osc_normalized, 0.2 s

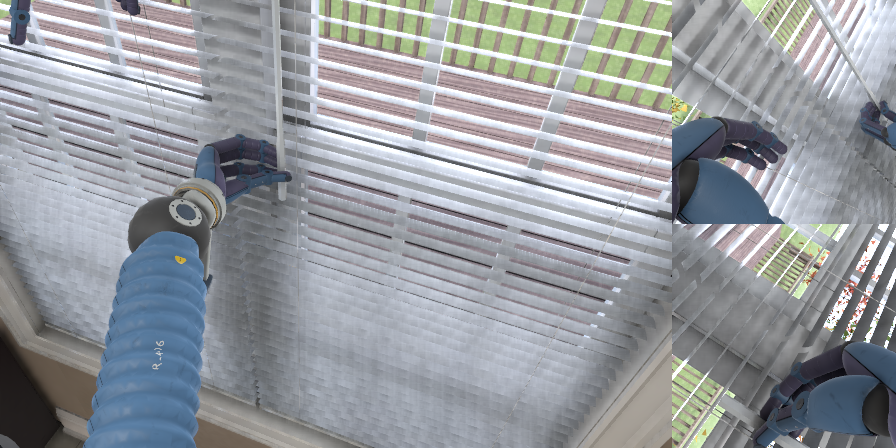R 691 -131 1526, 95 -11 -28, 11 99 0, 7, tips 15 30 144, 23 51 141, 6 53 142, -10 53 138. L 536 39 1740, 0 0 -100, -100 0 0, 116, tips 15 27 139, 23 -111 142, 6 -111 142, -10 -112 137. Camera 306 -628 2053, 51 49 -71, 72 -69 4

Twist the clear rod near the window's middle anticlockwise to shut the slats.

[0.001, -0.003, -0.001, 0.001, 0.001, 0.021, 1.00, 0.011, 0.106, -0.026, -0.013, -0.051, -0.025, 0.000, -0.030, -0.013, 0.000, -0.012, -0.007, 0.002, -0.004, 0.000, 0.000, 0.000, 0.000, -1.00, 0.000, 0.000, 0.000, 0.000, 0.000, 0.000, 0.000, 0.000, 0.000, 0.000, 0.000, 0.000]
